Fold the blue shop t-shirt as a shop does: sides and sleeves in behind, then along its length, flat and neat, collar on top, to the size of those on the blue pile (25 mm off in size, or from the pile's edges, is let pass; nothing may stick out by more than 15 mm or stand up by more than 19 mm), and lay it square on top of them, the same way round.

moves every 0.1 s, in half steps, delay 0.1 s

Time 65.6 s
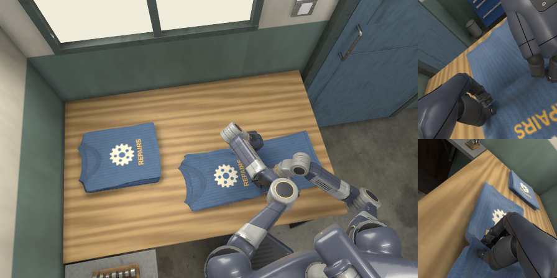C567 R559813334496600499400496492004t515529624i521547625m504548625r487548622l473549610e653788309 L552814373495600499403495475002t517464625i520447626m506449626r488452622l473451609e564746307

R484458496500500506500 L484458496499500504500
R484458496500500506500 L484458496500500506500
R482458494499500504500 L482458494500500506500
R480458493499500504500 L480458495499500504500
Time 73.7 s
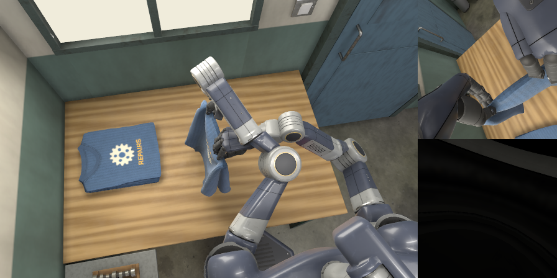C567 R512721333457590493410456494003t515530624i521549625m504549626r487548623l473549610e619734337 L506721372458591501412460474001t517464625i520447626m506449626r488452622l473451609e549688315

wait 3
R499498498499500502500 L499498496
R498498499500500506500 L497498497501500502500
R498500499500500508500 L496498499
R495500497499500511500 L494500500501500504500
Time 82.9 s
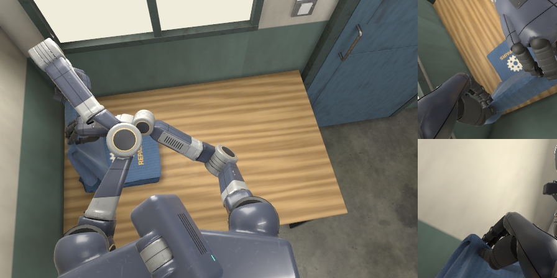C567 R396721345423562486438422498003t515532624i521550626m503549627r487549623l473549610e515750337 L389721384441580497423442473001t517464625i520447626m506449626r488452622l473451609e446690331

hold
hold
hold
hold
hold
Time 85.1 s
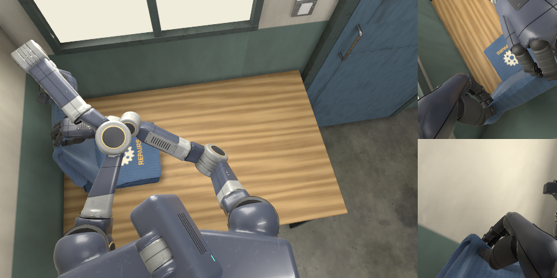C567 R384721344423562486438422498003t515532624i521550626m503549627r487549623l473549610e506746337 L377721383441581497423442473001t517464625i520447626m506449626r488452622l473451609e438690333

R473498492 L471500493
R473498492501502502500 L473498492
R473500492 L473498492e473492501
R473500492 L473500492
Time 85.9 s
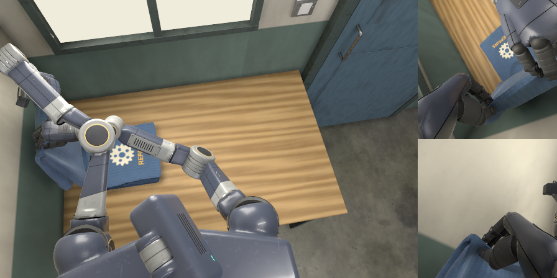C567 R370722341422562487438422499003t515532624i521550626m503549627r487549623l473549610e495742333 L363722380441581497423442473001t517464625i520447626m506449626r488452622l473451609e427690333

R477512491 L478514493
R478514493 L478514493501500502500
R480514495 L481514492
R484512494 L484514494
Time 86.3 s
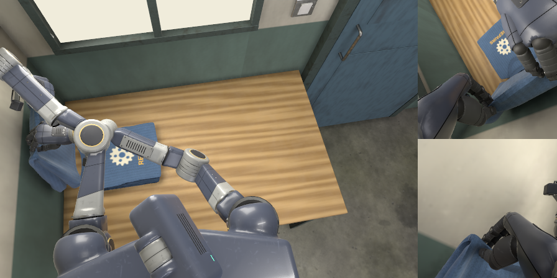C567 R364726340422562487438422499003t515532624i521550626m503549627r487549623l473549610e490741330 L358725380440580497423442473001t517464625i520447626m506449626r488452622l473451609e423691333

R488510495 L488510495
R493508496 L493506496
R497504495 L495504497
R499502496 L499502496
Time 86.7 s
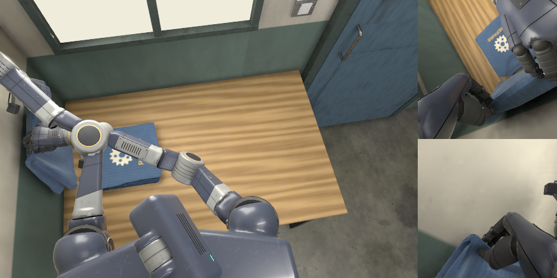C567 R361728340422561487438421499003t515532624i521550626m503549627r487549623l473549610e487741328 L354728379440580497424442473001t517464625i520447626m506449626r488452622l473451609e421693334

hold
hold
L503498497499500502500
hold
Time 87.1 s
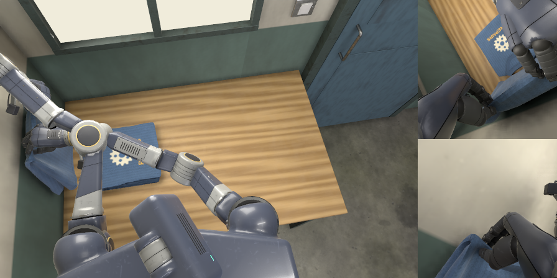C567 R360729340422561487438421499003t515532624i521550626m503549627r487549623l473549610e486741327 L353729379440580497424442473001t517464625i520447626m506449626r488452622l473451609e421693334

L504498499500500500500
hold
hold
hold
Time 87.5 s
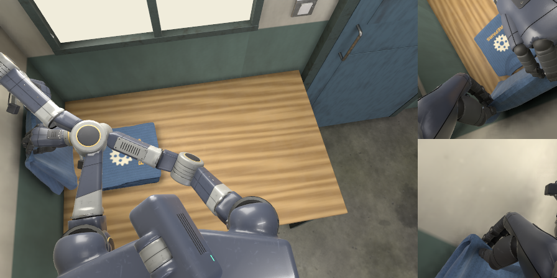C567 R360729340422561487438421499003t515532624i521550626m503549627r487549623l473549610e486741327 L353729379440580497424441473001t517464625i520447626m506449626r488452622l473451609e421694334

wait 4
R503500497
R503502497e501498504 L501502498
R503506497 L501506498
R504510499 L503510497
R503516497 L503514497501500502500
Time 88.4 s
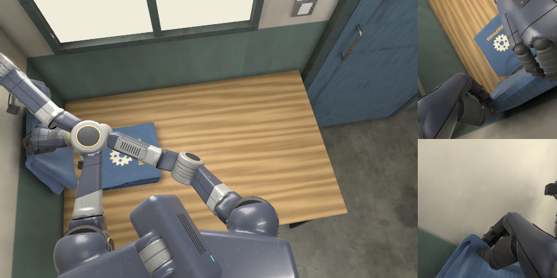C567 R360730340422561487438421499003t515532624i521550626m503549627r487549623l473549610e487741328 L353730379440580497424441473001t517464625i520447626m506449626r488452622l473451609e421694334

R503518495 L503518497e503506503
R503520497 L503522497
R503524497 L503524497501500502500
R503526497 L503526497
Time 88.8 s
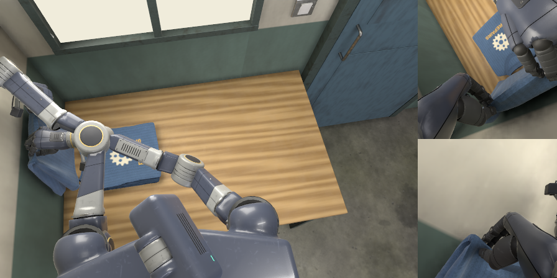C567 R360734340422561487438421499003t515532624i521550626m503549627r487549623l473549610e487743326 L353734379439579497424441473001t517464625i520447626m506449626r488452622l473451609e422696334

R503524497 L503524497
R505526497 L503524497
R507524496 L506524498499500502500
R512522499 L512522499
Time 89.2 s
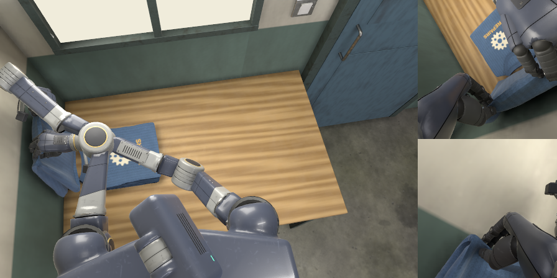C567 R360741340422561487438421499003t515532624i521550626m503549627r487549623l473549610e487746324 L353740379439579497424440473001t517464625i520447626m506449626r488452622l473451609e424700335

R519520501 L519520501
R525512502 L525512502
R527504501502500499500 L529504501
R531500500501500498500 L532500502e522500498
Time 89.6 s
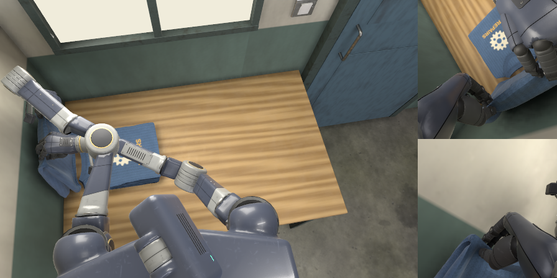C567 R363745340422561487438421499003t515532624i521550626m503549627r487549623l473549610e490750323 L356745379438578496425439473001t517464625i520447626m506449626r488452622l473451609e428703335

R533500502 L532500502e522496498
R532500504 L532500502
R530500503499498498500 L530502503
R529506501e523508510 L528506503
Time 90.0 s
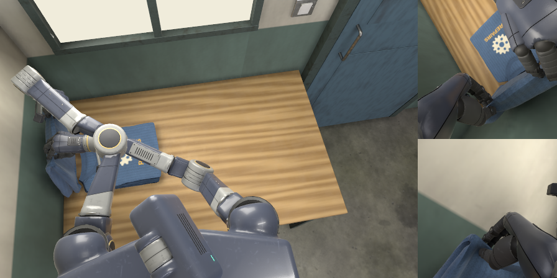C567 R369746341423562488437422498003t515532624i521550626m503549627r487549623l473549610e495753325 L363745380438578497425439473001t517464625i520447626m506449626r488452622l473451609e433703335

R527506501 L527508501
R525508500500500500500 L525510500
R520510499501500498500 L521508501
R516508500 L516508500
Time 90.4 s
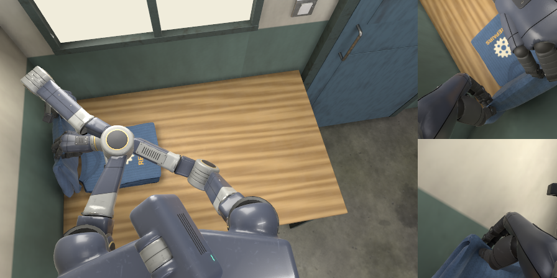C567 R375748342424563487436423498003t515532624i521550626m503549627r487549623l473549610e500755326 L368748381438578496425439473001t517464625i520447626m506449626r488452622l473451609e438705335

R513506501 L513506501
R510504499 L510504499
R508502498
L503500497
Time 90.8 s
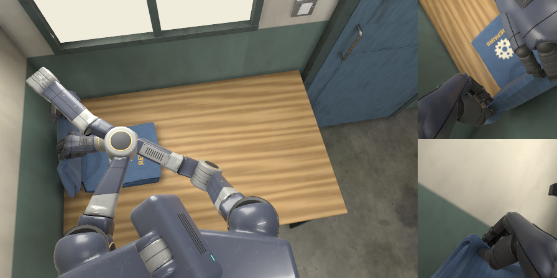C567 R377750343424564487436424498003t515532624i521550626m503549627r487549623l473549610e502757326 L370750382438578496425439473001t517464625i520447626m506449626r488452622l473451609e440706334

hold
hold
hold
hold
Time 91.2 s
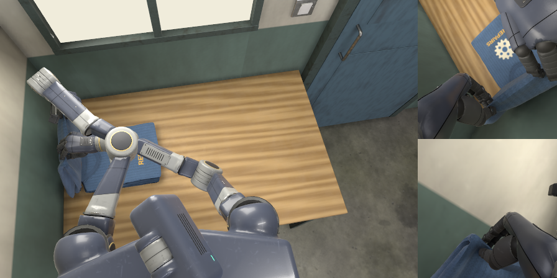C567 R377750342424564487436424498003t515532624i521550626m503549627r487549623l473549610e503757326 L371750382438578496425439473001t517464625i520447626m506449626r488452622l473451609e440706334

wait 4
R504498499 L504498499
R506500498 L506500498
R508504500 L508502498
R510506499 L512504499
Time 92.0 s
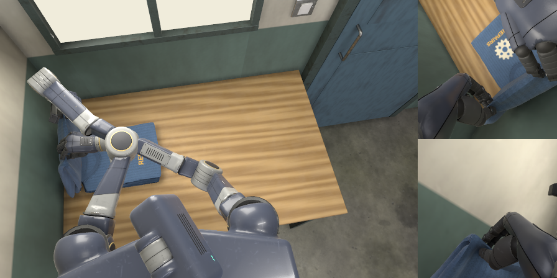C567 R378750343424564487436424498003t515532624i521550626m503549627r487549623l473549610e503757326 L371750382438578496425439473001t517464625i520447626m506449626r488452622l473451609e440706334

R514506498499500498500 L515508500
R516510498 L516510500
R518514499499500498500 L518512499502500499500
R523514500501500498500 L521516501
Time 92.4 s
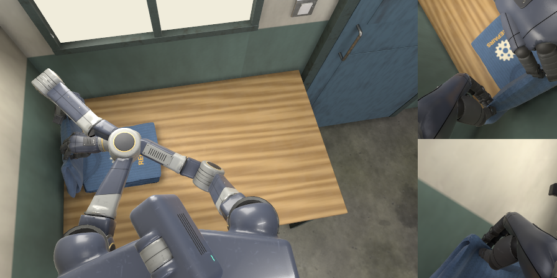C567 R380752343425565487435424498003t515532624i521550626m503549627r487549623l473549610e505759326 L373752382438578496425439474001t517464625i520447626m506449626r488452622l473451609e442708334

R525516502501500498500 L525518502
R527522501499500498500 L527520501499500498500
R529524501501500496500 L530524503e514508496
R532526502501500496500 L532526502e517508495
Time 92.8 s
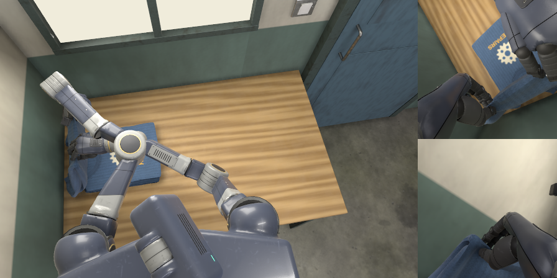C567 R385757344426566488433425498003t515532624i521550626m503549627r487549623l473549610e509761325 L378756383439579497424440473001t517464625i520447626m506449626r488452622l473451609e445710333

R532526502501500496500 L533528502
R534530504 L536530503
R534528504501500496500 L534530504
R534530504 L534528504
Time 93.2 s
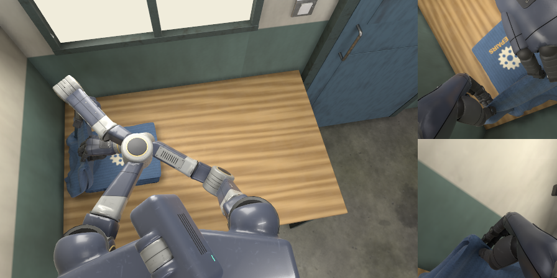C567 R393764345429569488431428497003t515531624i521550626m503549627r487549623l473549610e515766322 L386764384439579497424440473001t517464625i520447626m506449626r488453622l473451609e452714331

R534530504501500496500 L534528504501500498500
R533528502501498496500e524510496 L534530504
R533530502501498496500 L534530504
R534530504501500496500 L534530504
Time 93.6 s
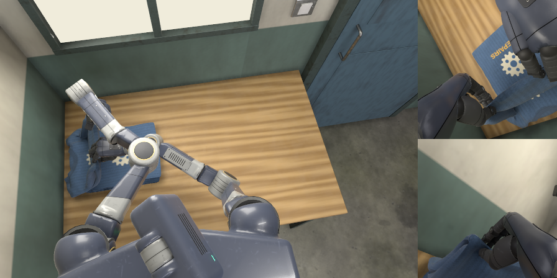C567 R400771346431571489428430496003t515531624i521550626m503549627r487549623l473549610e520769320 L393771385440580497424441473001t517464625i520447626m506449626r488453622l473451609e456718329

R532530504500500494500 L532530502499500498500e513506493
R532530502 L533530502
R532532502501500496500 L532530504
R532530504501500496500 L534532504502500499500
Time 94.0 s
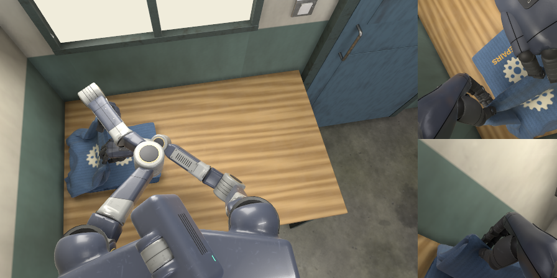C567 R407778347433574489426433496003t515531624i521550626m503549627r487549623l473549610e525771316 L400778387440580497423442473001t517464625i520447626m506449626r488453622l473451609e459721327

R534530504500500494500 L532530504501500498500
R534530504 L532530502
R532532502501500496500 L534530504
R532530504501500496500 L534530504
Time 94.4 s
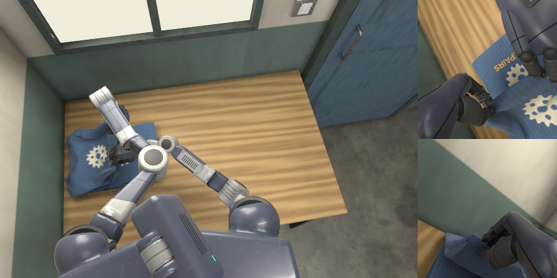C567 R414785349436576489424435496003t515531624i521550626m503549627r487549623l473549610e528774312 L407785388441581497423443473001t517464625i520447626m506449626r488453622l473451609e462724325

R532530502500500494500 L532530502501500498500
R532530504 L532530504
R532530502501500496500 L533530502
R534530504501500496500 L533530502e507506494
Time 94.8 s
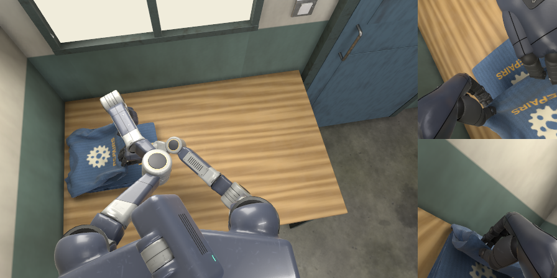C567 R420791350438578490422438496003t515531624i521550625m503549627r487549623l473549610e530775310 L414791389442581497422444473001t517464625i520447626m506449626r488453622l473451609e463727323

R534530504 L534530504e505506495
R532530504499500498500 L534530504
R534530504501500496500 L534530504
R534530504 L532528504
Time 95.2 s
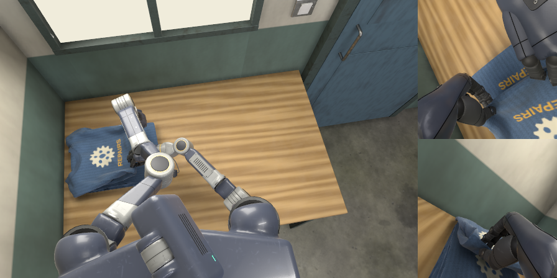C567 R428798351440579490421439496003t515531624i521550625m503549627r487549623l473549610e533777306 L421799390442581497422444473001t517464625i520447626m506449626r488453622l473451609e465729322

R532526504 L532526504
R532524502499500496500 L532524504
R532522502 L532520502
R530518503501500498500 L529518501
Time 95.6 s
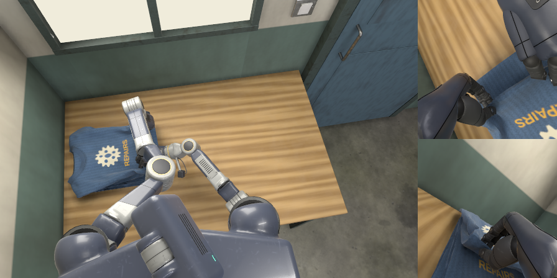C567 R435805352441580490419441496003t515531624i521550625m503549627r487549623l473549610e535778303 L428805391442581497422444473001t517464625i520447626m506449626r488453622l473451609e465732320

R528514503 L525514502
R523510502499500498500e511498501 L523510502
R519508501 L521508501
R517508502501500498500 L519508501
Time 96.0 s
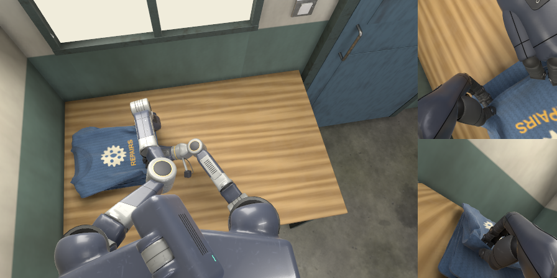C567 R441808353442581490419442495003t515531624i521550625m503549627r487549623l473549610e536778301 L434808392442581497422444473001t517464625i520447626m506449626r488453622l473451609e465734319

R515506500 L515504500
R513502501 L510502499
R508502500 L506502500
R506502498499500498500 L504500499
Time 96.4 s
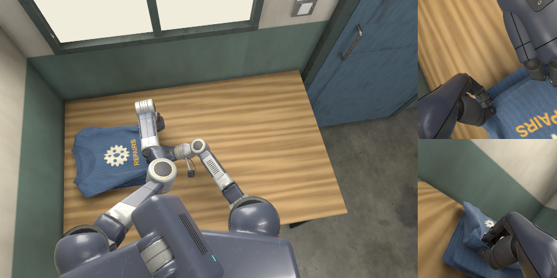C567 R444810354443582491418442495003t515531624i521550625m503549627r487549623l473549610e537778300 L438810393442581497422444473001t517464625i520447626m506449626r488453622l473451609e465734319

L501500498
hold
hold
L499498498
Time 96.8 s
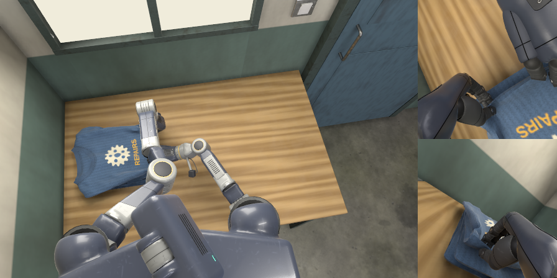C567 R445810354443582491418443495003t515531624i521549625m503549627r487549623l473549610e537778300 L438810393442581497422444473001t517464625i520447626m506449626r488453622l473451609e465734319

hold
hold
L499498498
L498498499
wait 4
R504500499 L504498499
R506500500 L506500498
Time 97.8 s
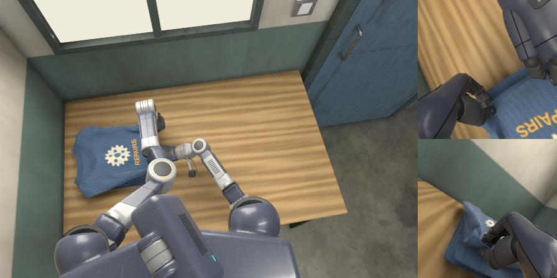C567 R445810354443582491418443495003t515531624i521549625m503549627r487549623l473549610e537778300 L438810393442581497422444473001t517464625i520447626m506449626r488453622l473451609e465734319

R510500499 L510500499
R515502500 L513500501
R515502500 L515500500
R515502500 L515500500
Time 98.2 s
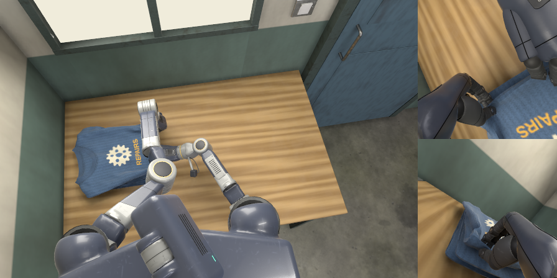C567 R447810354443582491418443495003t515531624i521549625m503549627r487549623l473549610e538779299 L440810394442581497422444473001t517464625i520447626m506449626r488453622l473451609e465734319

R512502499 L512500499
R508502500 L508500498
R504500499
hold
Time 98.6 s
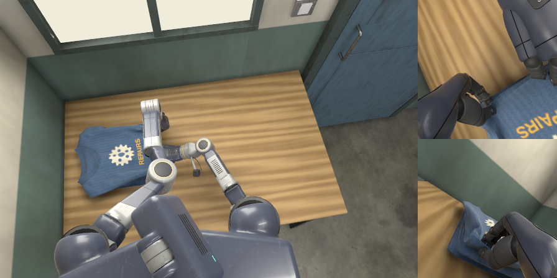C567 R449810355443582491418443495004t515531624i521549625m503550627r487549623l473549610e538779299 L443811394442581497422444473001t517464625i520447626m506448626r488453622l473451609e465735319

hold
R499500498500500500500t505536484 Lt503462481
R501500498t504529488i498485493m501493495r500503500l498505501 Lt501471487i500514494m498507496r499495500l498495501
Rt501509498i500506500m500510499r499518502l497516502 L502498499t499495497i501495499m498490499r499487501l497487502
Rt500489501i500523501m500524501r500524499l499523501 Lt498516500i500481500m498475501r499477501l499474500
Rt500483501i500525499m501524499r500519499l501524499 Lt497521500i499478500m500480500r500477500l501479500
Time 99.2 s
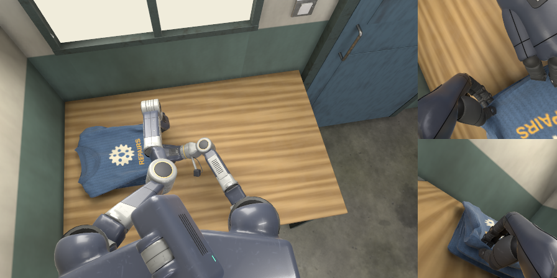C567 R450810355443582491418443495005t515532624i521552626m503553626r486555624l471555611e538779299 L443811394442581497422444473003t517464624i522446626m504446626r487447622l471445610e465735319

Rt500481500i499523498m501518498r502508498l502515498 Lt498523500i499480499m500484499r501485499
Rt500492500i500510499m501508499r501507499 Lt499510500i499491500m500494499r501491499l502493499
Ri500502500m500502500l501503499 Lt500502500i500498500
Rt500501500 Li500501500m499500500
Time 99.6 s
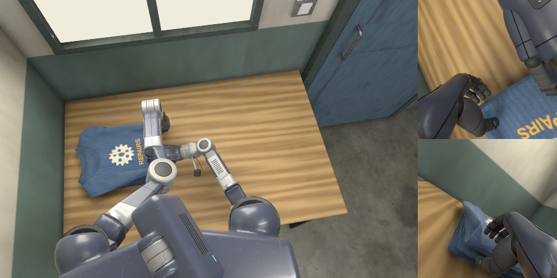C567 R450811355443582491418443495048t515515624i521579625m504578625r488575622l472578609e538779298 L443811394442581497422444473048t515485624i521422626m504423625r487424622l472423610e465734319

Rr500501500 Lt500498500m500501500
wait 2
R502498499
L501496498
hold
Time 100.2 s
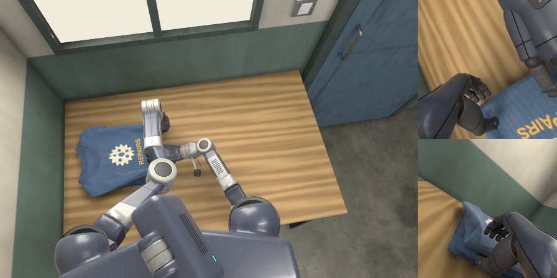C567 R450810355443582490418443495045t515517624i521577625m504577625r487577622l473579609e538779299 L443811394442581497422444473045t515483624i521423625m504423625r487422622l473421609e465734319

R501498498
L501498498
R501498498
L501498498
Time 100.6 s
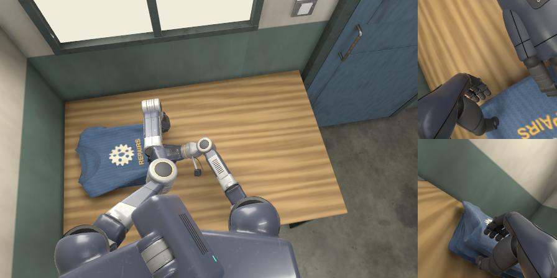C567 R450810355443582491418443495045t515517624i521577625m504577625r487577622l473579609e538779298 L443810394442581497422444473045t515483624i521423625m504423625r487422622l473421609e466734319

R501498498 L501496498
R502496499 L504496499
R504494499 L510494499
R508494500 L515492500e501490504
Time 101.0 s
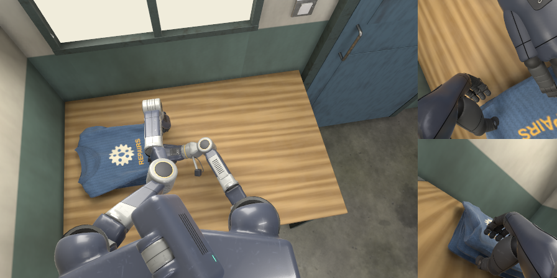C567 R451810355443582491418443495045t515517624i521577625m504577625r487577622l473579609e539779298 L444810394442581497422444473045t515483624i521423625m504423625r487422622l473421609e466734319

R512492499499500498500 L521488501
R513490501501500498500 L523484502
R515488500501500498500 L523480500
R519486501 L523476500
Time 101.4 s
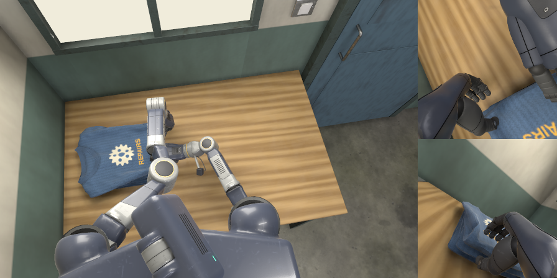C567 R453808355444582491418443495045t515517624i521577625m504577625r487577622l473579609e539779298 L448808395442581497422444473045t515483624i521423625m504423625r487422622l473421609e467732319

R521482501501500496500 L520468499501500502500
R521482501 L518462497
R523482502500500494500 L515458494499500504500
R523482502499502490500 L513454493
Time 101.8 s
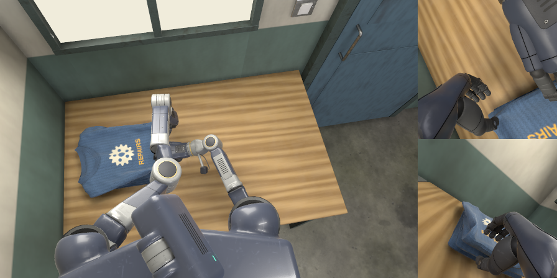C567 R458805356446584491416445495045t515517624i521577625m504577625r487577622l473579609e540779297 L453801395441581498423443473045t515483624i521423625m504423625r488422622l473421609e470730318

R521480501501504487500 L508452492499500504500
R520480499500504485500 L505452488499500504500e516476498
R521480501498504486500 L503452489499498504500
R521480501499504488500 L501454489499498504500
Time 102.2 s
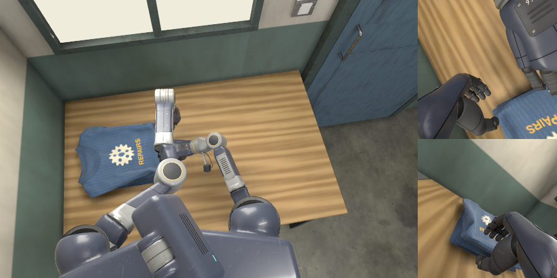C567 R463801357453588493412453497045t515517624i521577625m504577625r487577622l473579609e541779296 L455791394439579497425440473045t515483624i521423625m504424625r488422622l473421609e474725317

R521480501501504487500 L497456490499500504500
R521482501501506487500 L497456488499500504500
R519484501501504487500 L495456489499500504500
R519484501501504487500 L493456487499500504500
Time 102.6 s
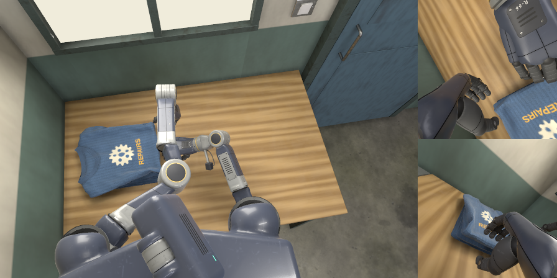C567 R469797358462592494408462500045t515517624i521577625m504577625r487577622l473579609e542779296 L456781392436577496427438473045t515483624i521423625m504424625r488422622l473421609e477722315

R519484501500504485500 L491456488499500504500
R517486502501506487500 L489456488499498504500e506478498
R517486502501506487500 L486456487500498506500
R516488500501504487500 L486456487500500506500
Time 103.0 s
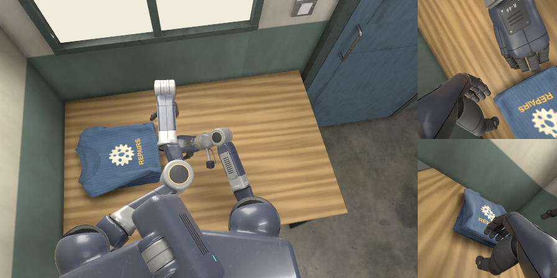C567 R473795358471596496404471504045t515517624i521577625m504577625r487577622l473579609e543779297 L454772390434575495429435473045t515483624i521423625m504424625r488422622l473421609e479718314

R516488500501504487500 L484458486499500504500
R515490500501504487500 L482462486499500504500
R513492501501504489500 L482466488499500504500
R510492499500504492500e511496512 L483470490
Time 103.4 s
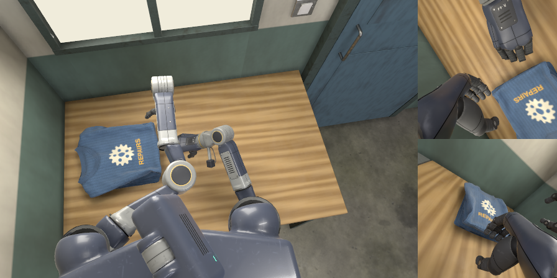C567 R478792359481598497402481507045t515517624i521577625m504577625r487577622l473579609e544778299 L450762387430572495432432473045t515483624i521423625m504424625r488422622l473421609e481715312

R508492500500502494500 L485476491499500502500
R506494498501502496500 L488480493
R503498497499502496500 L492486492
L494492493
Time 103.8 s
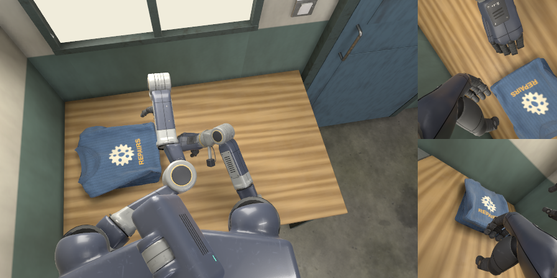C567 R480791360485599498402485509045t515517624i521577625m504577625r487577622l473579609e546777300 L448757386429571495433431474045t515483624i521423625m504424625r488422622l473421609e481714312

R499498498
hold
L498498499
hold
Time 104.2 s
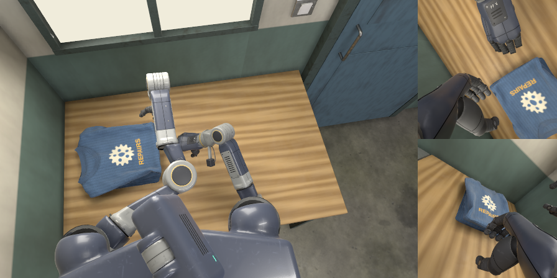C567 R481791360486599497401486510045t515517624i521577625m504577625r487577622l473579609e546777301 L447756386429571495433431474045t515483624i521423625m504424625r488422622l473421609e481713312

hold
hold
R498500499 L499500496
R496500499 L497500495
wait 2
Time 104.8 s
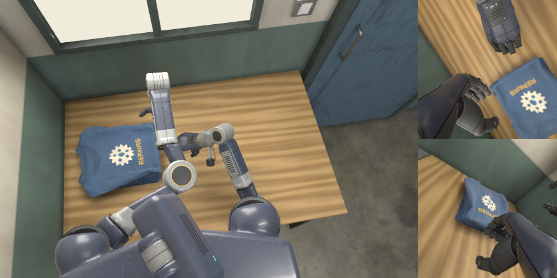C567 R480791360486599497401486510045t515517624i521577625m504577625r487577622l473579609e546777301 L447756386429571495433431474045t515483624i521423625m504424625r488422622l473421609e482713312

R495498495 L496500499500498500500
R492498492502502499500 L491500498
R486500487 L483500498501498498500e495494505
R481500484500504500500 L477500500503498497500e495494505
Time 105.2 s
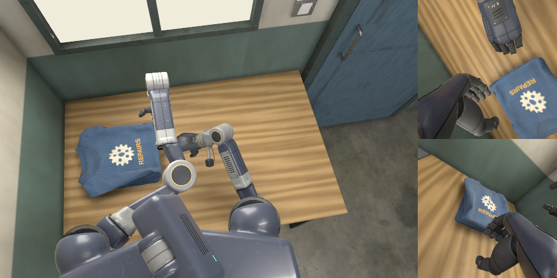C567 R479791359486599498402486511045t515517624i521577625m504577625r487577622l473579609e545778300 L446756386430571494433431473045t515483624i521423625m504424625r488422622l473421609e481713313

R474498480500508500500 L469500500503496495500e490498509
R469498475498510501500 L461502502504496493500e486494516
R461500471499510502500 L451504502504494493500
R454500466501512502500 L447504503506494492500
